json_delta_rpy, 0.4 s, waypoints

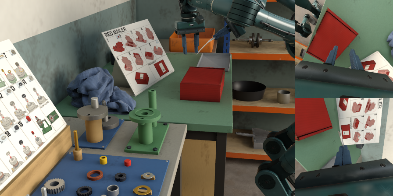R 464 34 210, 80 20 -57, 55 14 82, 0. L 484 284 195, -5 -2 -100, 79 61 -5, 36. Base. Camera -72 1622 523, 47 -82 -34, -87 -49 -3

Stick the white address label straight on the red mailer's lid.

{"right": {"position": {"x": -11.0, "y": 63.3, "z": -14.5}}, "left": {"position": {"x": -14.8, "y": 38.0, "z": -35.7}, "rotation": {"roll": 1.1, "pitch": -2.0, "yaw": 10.0}, "grip": 0.16}, "base": {"forward": -0.1, "left": 0.1, "turn_left": 0.0}}
